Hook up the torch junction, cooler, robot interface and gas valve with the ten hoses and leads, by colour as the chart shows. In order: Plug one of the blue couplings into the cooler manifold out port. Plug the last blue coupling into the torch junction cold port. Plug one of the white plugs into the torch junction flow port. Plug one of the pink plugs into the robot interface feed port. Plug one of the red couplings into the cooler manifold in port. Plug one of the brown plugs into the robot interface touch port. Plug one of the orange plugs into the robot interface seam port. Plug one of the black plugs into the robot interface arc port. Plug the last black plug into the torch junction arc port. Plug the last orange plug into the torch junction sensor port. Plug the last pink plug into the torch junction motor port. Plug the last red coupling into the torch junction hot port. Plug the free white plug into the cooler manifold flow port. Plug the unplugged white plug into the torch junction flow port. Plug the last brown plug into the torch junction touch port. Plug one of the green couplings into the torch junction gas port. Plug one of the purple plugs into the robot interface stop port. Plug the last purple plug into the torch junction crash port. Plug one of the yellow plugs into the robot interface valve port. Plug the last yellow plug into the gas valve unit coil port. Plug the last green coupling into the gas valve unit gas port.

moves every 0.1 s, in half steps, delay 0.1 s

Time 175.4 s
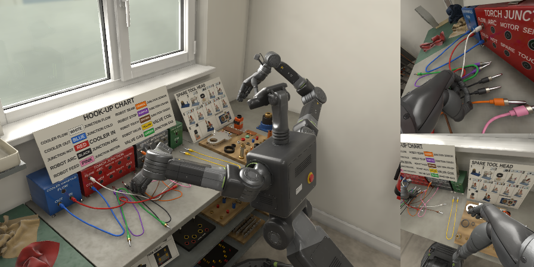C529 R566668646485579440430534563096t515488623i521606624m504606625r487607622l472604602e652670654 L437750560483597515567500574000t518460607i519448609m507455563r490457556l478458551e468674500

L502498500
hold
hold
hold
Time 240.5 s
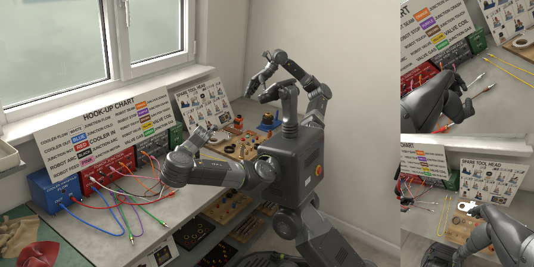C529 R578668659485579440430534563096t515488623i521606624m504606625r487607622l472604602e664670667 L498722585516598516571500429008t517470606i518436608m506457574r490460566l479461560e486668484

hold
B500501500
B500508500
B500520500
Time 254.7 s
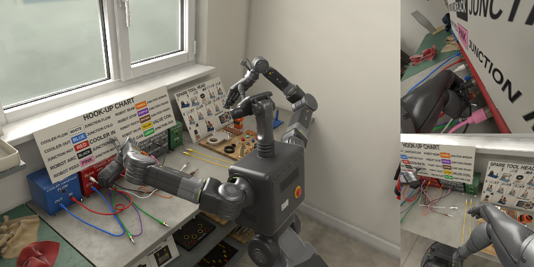C529 R547668622485579440430534563096t515488623i521606624m504606625r487607622l472604602e634670630 L401743560480596516564501576000t512451602i521460601m506455563r490457556l478458551e453679499

hold
hold
hold
hold
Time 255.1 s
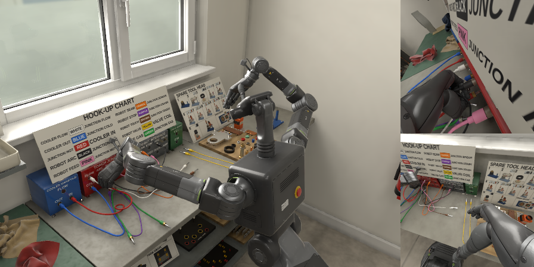C529 R547668622485579440430534563096t515488623i521606624m504606625r487607622l472604602e634670630 L401743560480597516564501576000t512451602i521461601m506455563r490457556l478458551e453679499

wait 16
L500494500t510484488i503510490l501501501
L500492500500500500500t507496497i500499499m500500502r500502503l500500502
Lt503511503i497483505m500501507r500502507l501502504
Lt505519504i497477506r500502506l501502505
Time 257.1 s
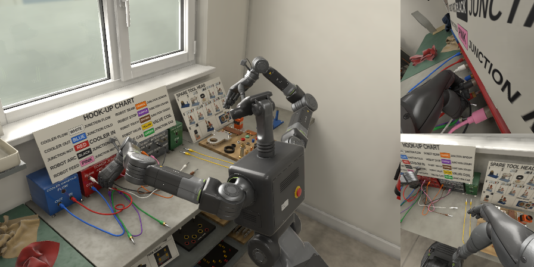C529 R547668622485579440430534563096t515488623i521606624m504606625r487607622l472604602e634670630 L401743560479596516564501576000t512452602i521458602m506455565r490458558l478458552e453679499

Lt502517504i496476506m500501505
L501496498500500500500t503514505i496476506m500500504r500500502
L505498497t504508503i497484502m500500505r500500502l500500502
L507498494t505506502m500500505r500500502
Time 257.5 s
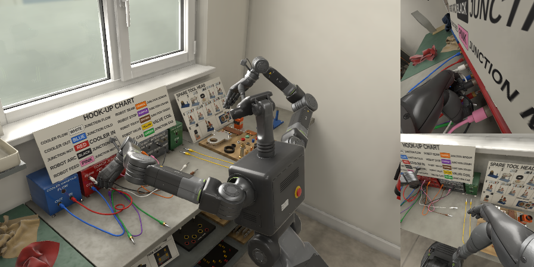C529 R547668623485579440430534563096t515488623i521606624m504606625r487607622l472604602e634670630 L401742560480596517565500576008t514468606i517434608m506456572r490459563l478460556e453678499

L512494491t505504501m500501505r500500502l500500502
L516494488i499499500
L518494488i500501500m500501499r500500501l501500501
L518496488500500500500i500503500m500500497l501500501
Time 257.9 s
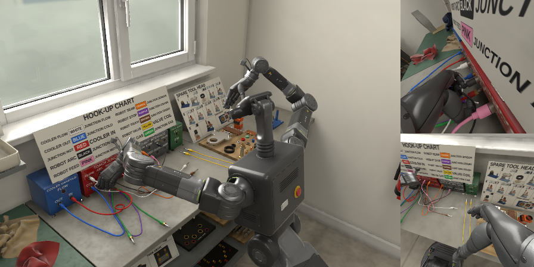C529 R547668623485579440430534563096t515488623i521606624m504606625r487607622l472604602e634670630 L403742559480596517565500576015t519473607i516428608m506457577r490459565l478460558e452678497

L512500491t500499500i500504500
L507506494t499498499i500504499
L501510496t498498499i500504499
L501510498t498498499i500504499
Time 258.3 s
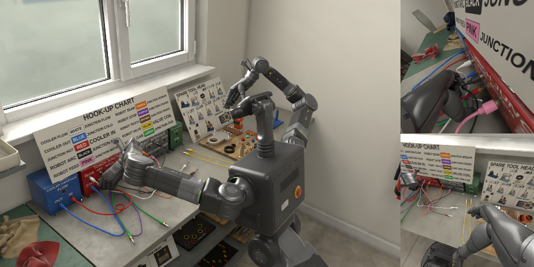C529 R547668622485579440430534563096t515488623i521606624m504606625r487607622l472604602e634670630 L405743558480596517565500576012t519472607i517432608m506457574r490459566l479460559e452677496

hold
Li500502500
hold
hold
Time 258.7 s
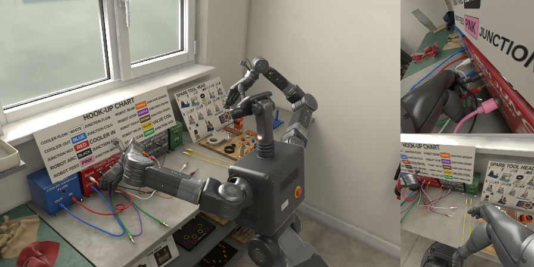C529 R547668622485579440430534563096t515488623i521606624m504606625r487607622l472604602e634670630 L405744558480596517565500576009t518470606i518435608m506457574r490459566l479460559e452678496

hold
L496498501i500502500
L493496504t500496500i501505500
L493496504
Lt500496500i501505500
